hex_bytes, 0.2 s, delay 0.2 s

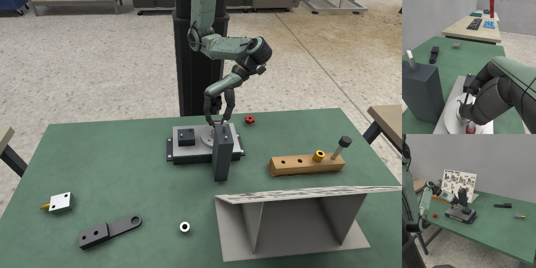R 64 535 557, -2 86 -51, -100 -3 -1, 10, tips 20 36 148, 21 77 149, 9 54 76, -13 52 67. Base. Camera 677, 1 73 68, 100 -2 0

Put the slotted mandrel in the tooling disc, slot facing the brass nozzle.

7E780682381A7FE7FAFFF800800800800800800800800800800800800800800800
